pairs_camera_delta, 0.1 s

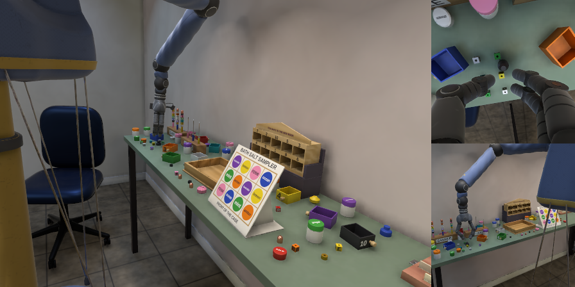R -320 -63 1615, -13 97 18, 26 21 -94, 29, tips 0 -26 176, 15 25 178, -15 25 178. Base. Camera 442, 4 -97 -26

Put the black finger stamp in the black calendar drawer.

position x=-1 y=+8 z=+2 rotation rx=+0.2 ry=+0.1 rz=-0.2 grip=+1 thumb thumb_x=+0 thumb_y=+0 thumb_z=+0 index index_x=+0 index_y=+0 index_z=+0 middle middle_x=+0 middle_y=+0 middle_z=+0 | base forward=+0 left=+0 turn_left=+0.0
